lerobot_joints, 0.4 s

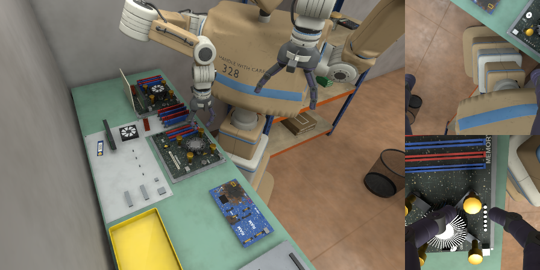R joints 115 7 -105 136 -65 7 78, 230 -114 87, 0 1 -100, -76 65 1, 36, tips 0 -27 146, 0 26 147. L joints 161 17 -111 108 -70 62 -90, 279 154 352, 0 0 -100, 0 -100 0, 126, tips 0 75 146, 0 -74 147. Torso joints 458. Base. Camera 846 180 719, -64 -30 -71, -45 89 3
{"right_j1.pos": 114.8, "right_j2.pos": 6.7, "right_j3.pos": -105.3, "right_j4.pos": 135.7, "right_j5.pos": -65.0, "right_j6.pos": 7.1, "right_j7.pos": 77.9, "right_grip.pos": 28, "right_thumb_x.pos": 0.0, "right_thumb_y.pos": -26.5, "right_thumb_z.pos": 145.7, "right_index_x.pos": 0.0, "right_index_y.pos": 25.8, "right_index_z.pos": 146.5, "left_j1.pos": 160.6, "left_j2.pos": 17.0, "left_j3.pos": -110.8, "left_j4.pos": 108.3, "left_j5.pos": -69.9, "left_j6.pos": 62.3, "left_j7.pos": -89.7, "left_grip.pos": 100, "left_thumb_x.pos": 0.0, "left_thumb_y.pos": 74.6, "left_thumb_z.pos": 146.0, "left_index_x.pos": 0.0, "left_index_y.pos": -74.0, "left_index_z.pos": 146.6, "t1.pos": 457.9, "forward.pos": 0.0, "left.pos": 0.0, "turn_left.pos": 0.0}

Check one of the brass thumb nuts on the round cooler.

{"right_j1.pos": 111.2, "right_j2.pos": 5.1, "right_j3.pos": -108.2, "right_j4.pos": 134.3, "right_j5.pos": -65.1, "right_j6.pos": 3.0, "right_j7.pos": 74.1, "right_grip.pos": 23, "right_thumb_x.pos": 0.0, "right_thumb_y.pos": -21.5, "right_thumb_z.pos": 145.8, "right_index_x.pos": 0.0, "right_index_y.pos": 19.8, "right_index_z.pos": 146.5, "left_j1.pos": 160.7, "left_j2.pos": 17.0, "left_j3.pos": -110.8, "left_j4.pos": 108.3, "left_j5.pos": -69.9, "left_j6.pos": 62.3, "left_j7.pos": -89.7, "left_grip.pos": 100, "left_thumb_x.pos": 0.0, "left_thumb_y.pos": 74.6, "left_thumb_z.pos": 146.0, "left_index_x.pos": 0.0, "left_index_y.pos": -74.0, "left_index_z.pos": 146.6, "t1.pos": 457.9, "forward.pos": 0.1, "left.pos": -0.1, "turn_left.pos": 0.0}
